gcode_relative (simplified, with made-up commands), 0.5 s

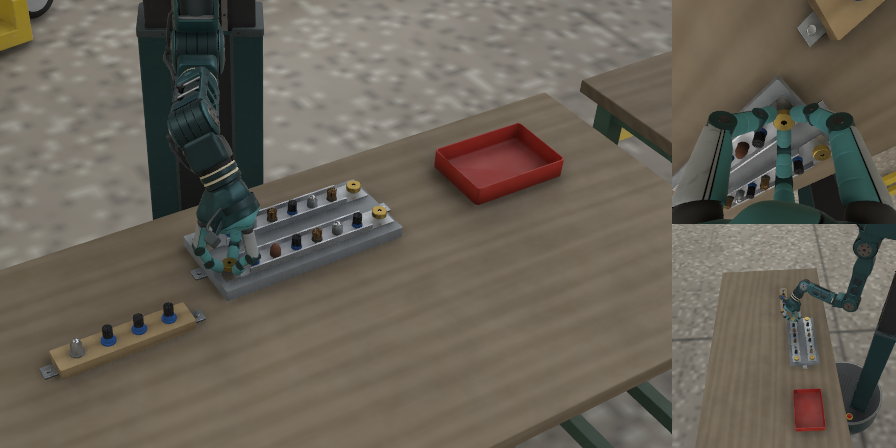R 410 46 45, 0 -1 -100, -71 -70 1, 19, tips 0 -18 151, 14 8 151, -16 9 152. Base. Camera 1784 60 1229, -77 9 -63, 8 100 4

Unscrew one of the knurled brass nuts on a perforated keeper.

G91 G1 X0.3 Y0.6 Z0.7 A0.3 B-0.1 C42.8 S4.9
M100 (thumb) 0.0 -8.2 3.4
M100 (index) 13.3 7.5 7.5
M100 (middle) -13.2 7.5 7.4
